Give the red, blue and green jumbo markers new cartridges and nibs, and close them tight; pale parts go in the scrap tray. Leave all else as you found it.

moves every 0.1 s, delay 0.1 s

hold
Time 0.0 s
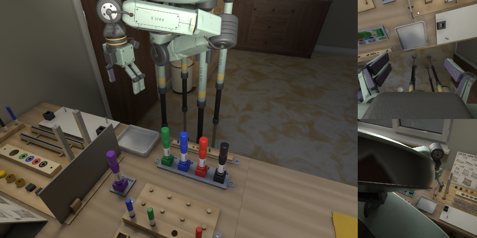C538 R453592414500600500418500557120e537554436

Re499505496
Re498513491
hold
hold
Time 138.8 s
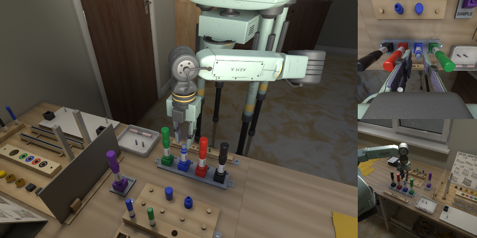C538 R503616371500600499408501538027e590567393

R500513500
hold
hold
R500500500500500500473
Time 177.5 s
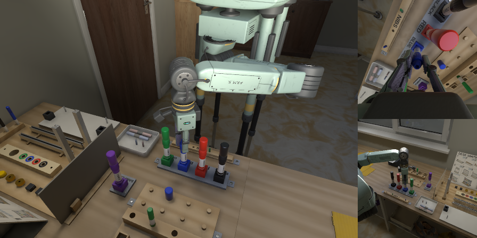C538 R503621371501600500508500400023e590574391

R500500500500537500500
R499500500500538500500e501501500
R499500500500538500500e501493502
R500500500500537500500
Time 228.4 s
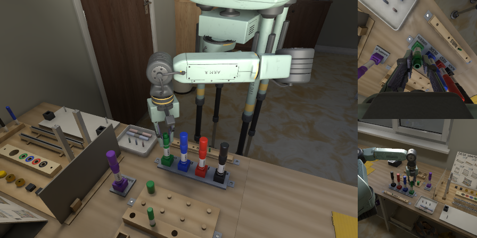C538 R488620378500600500581500559023e578563387

R500500500500446500500e500498501
R500498500500465500500e500508497
R500497500500487500500
R500497499
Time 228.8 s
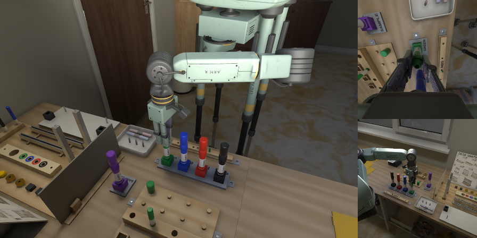C538 R488619378500600500549500587023e578563387

hold
R500500500
hold
R500499500500503500500
R500493500500519500500
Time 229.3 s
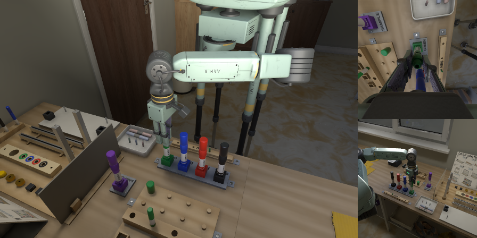C538 R488619378500600499550501587023e578563387

R500487499500538500500
R501485495500549500500
R501486490500554499500
R501490486500554499500e496508495
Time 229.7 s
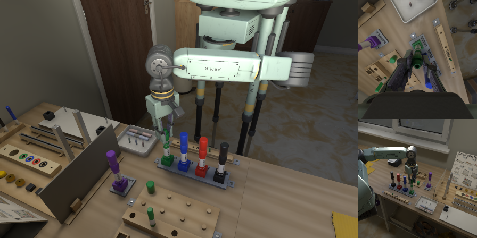C538 R488613375500600500593500537023e577567385

R501493483500555500500e497505497
R502497481500557500500e499499500
R502500481499556500500e499499500
R502501481499557500500e498503498
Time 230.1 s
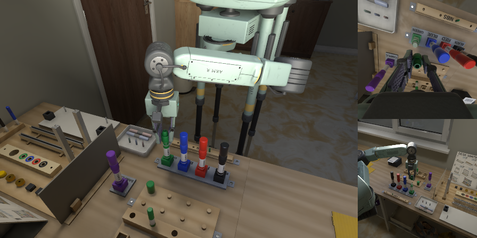C538 R489611369500600500594500467023e576568385

R501503481499556500500e499501499
R501505481500557500500e498507497
R501507482500556500500e498504498
R501509483499555500500e499503499
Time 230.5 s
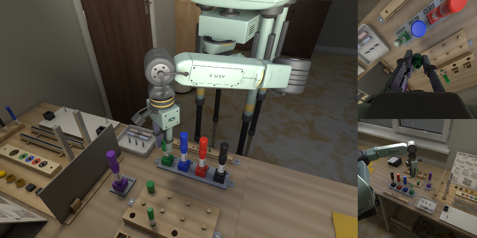C538 R489613361500600500539500408023e575570383

R502509483499556500500e498508497
R501511484500557500500e500503499
R501512484500557500500e500503499
R501512486499556500500e499511497
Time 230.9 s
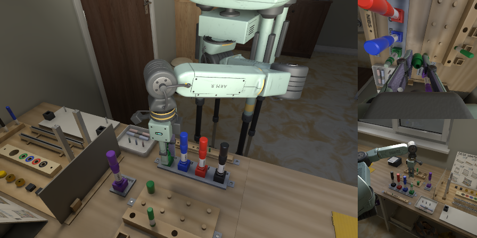C538 R490617353500600500459500409023e574571383

R501514487499557500500
R501515488500555500500
R501516488500556500500
R501516490500556500500
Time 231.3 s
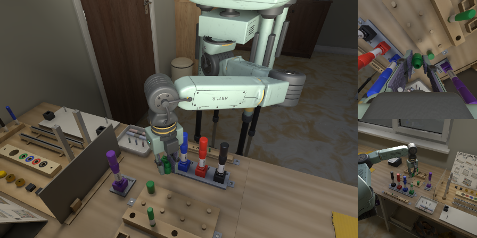C538 R491623348500600500405500469023e573579381

R501518491499554500500
R501522491499539500500
R501527491500521500500
R500534494500509500500
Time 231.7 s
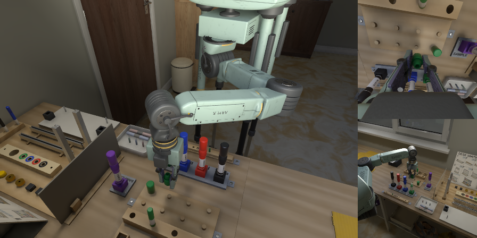C538 R491632344500600500406500534023e573586380

R500536497
R500527499
R500515500500500500513
R500506500
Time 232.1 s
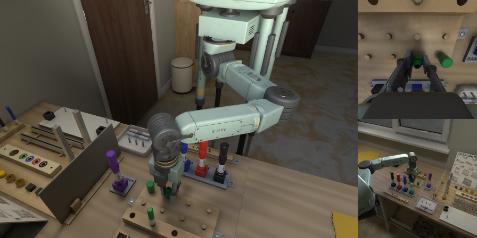C538 R491645342500600500408500538023e573592380

R500502500
hold
hold
hold
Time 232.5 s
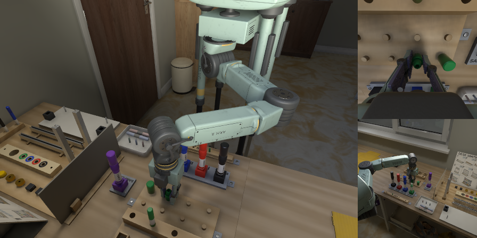C538 R491646342500600500408500538026e573592379

hold
hold
hold
R500490500
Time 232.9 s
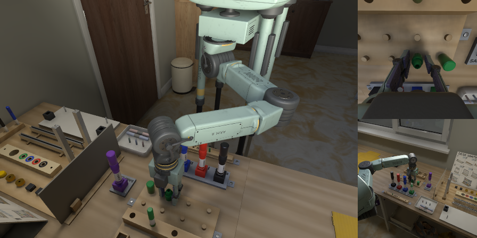C538 R491646342500600500408500538036e573592380

R500477501
R500464504
R499457509500500500491
R498456521e504470505
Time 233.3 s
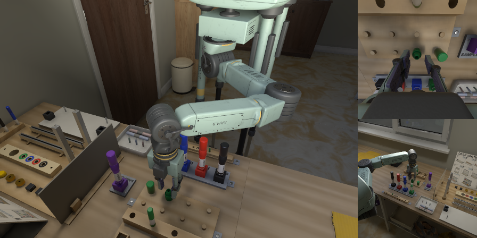C538 R491632344500600500408500538036e573585380

R498462533e507465508
R497467543e509471509
R496474546e506481507
R496480548
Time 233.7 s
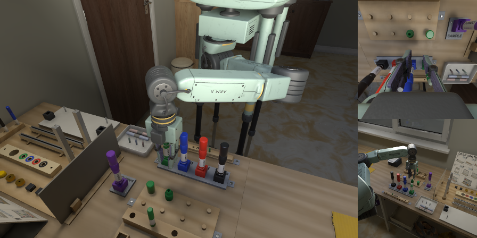C538 R490618361500600499408500538027e576573383

R496485547
R497494537
R498503524
R499513511
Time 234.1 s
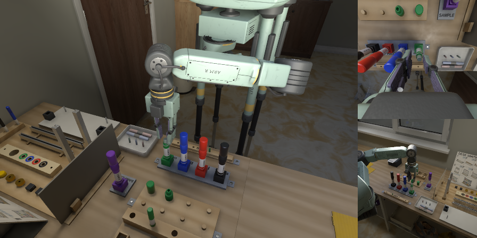C538 R488614377500600499408500538027e577569385

R500518504
R500513500
hold
hold
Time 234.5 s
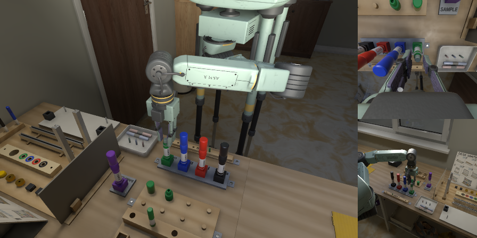C538 R488619378500600500408500538027e577572384

R500500500500500500473
hold
hold
hold
hold
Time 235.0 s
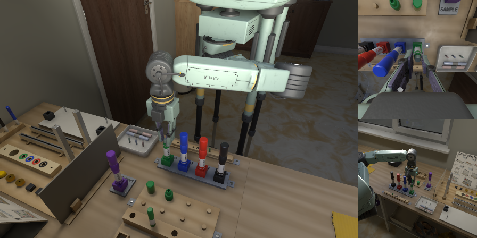C538 R488619378500600500408500538013e577572384

hold
hold
hold
hold
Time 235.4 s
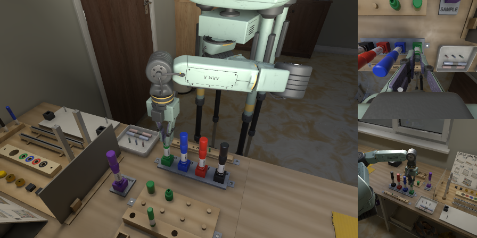C538 R488619378500600500408500538012e577572384

R500497500
R500494500
R500493500
hold
hold
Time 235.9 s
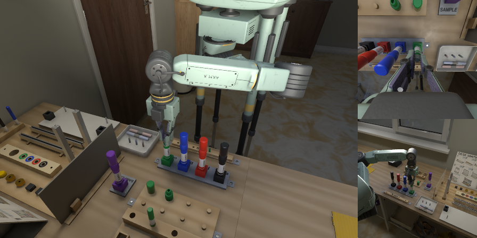C538 R488618377500600500408500538012e577571384

R500496500
R500495500
R500487500
R500477501
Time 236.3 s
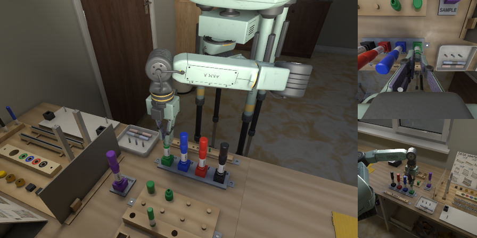C538 R488617377500600500408500538012e577570384

R500462501
R500452501
R500446501500500502500
R498451503501500504500
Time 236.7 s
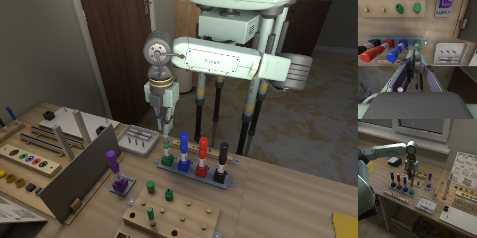C538 R488601378500600500408500538012e575563386

R492464509503500507500
R484482516505500509500
R477508523506500512500e502515495
R473523528506500515500e508526494
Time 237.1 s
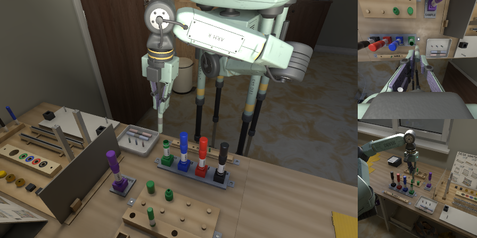C538 R482590384486599506409485538012e575563386

R473529530507500517500e510535493
R474531528508500518500e510542493
R476534525508500518500e512547495
R478536524507500517500e513548498
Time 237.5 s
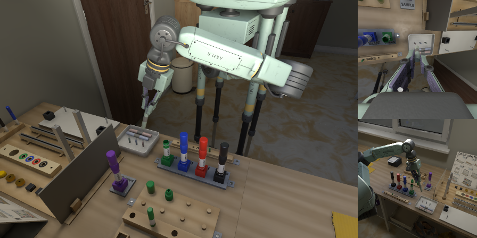C538 R472601395465593514414462535012e579579383

R479538522507500517500
R481538521507500517500
R485535517506500515500
R489528513505500511500
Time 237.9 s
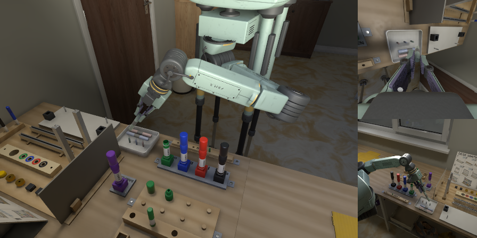C538 R463618404442578523428438530012e583600385

R494516507503500506500
hold
hold
hold
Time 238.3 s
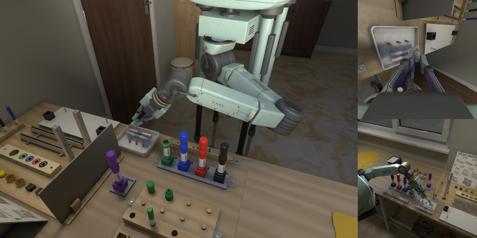C538 R461622406438574525431433528012e585606386

hold
R500507500
R500514500
R500517500
